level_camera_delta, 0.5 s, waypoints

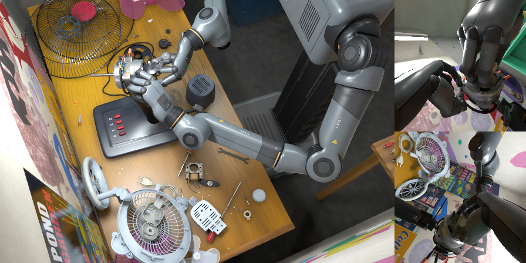R -94 977 579, -95 28 -12, 12 1 -99, 29, tips 15 24 123, 26 70 125, 6 70 126, -14 43 57. L -145 956 524, -83 38 41, 21 89 -40, 4, tips 17 -32 108, 25 -60 109, 6 -44 75, -13 -41 66. Base. Camera 1384, 3 93 38, 100 -4 0

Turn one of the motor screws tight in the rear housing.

R501499502500501500485t511556466i497466486m500466482r500500500 L493505505500500500501t500500500i500500500m500500500r500500500 B500500500
